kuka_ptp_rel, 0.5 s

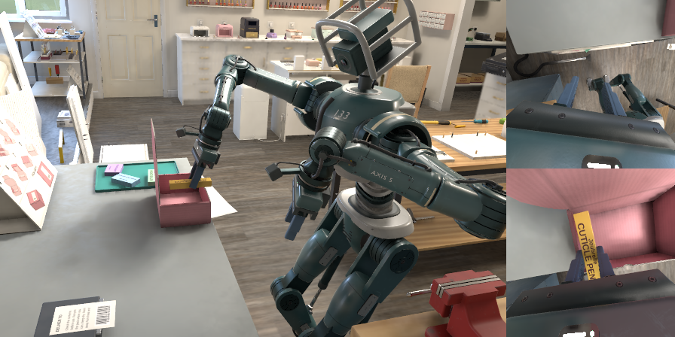R joints 109 31 -114 107 81 -66 78, 499 -104 127, 35 1 -94, 0 -100 -1, 23. L joints 91 89 -73 123 106 -88 18, 358 333 214, 17 -26 -95, -34 -92 19, 44. Torso joints 391. Base. Camera 684 1080 688, -28 -88 -39, -96 28 5

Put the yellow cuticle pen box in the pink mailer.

R: PTP_REL {A1 -7.25, A2 -1.79, A3 -3.62, A4 -5.84, A5 -6.13, A6 5.73, A7 1.18}
R: GRIP(21.8)
L: PTP_REL {A1 -0.08, A2 0.03, A3 -0.08, A4 -0.05, A5 -0.05, A6 0.11, A7 -0.10}
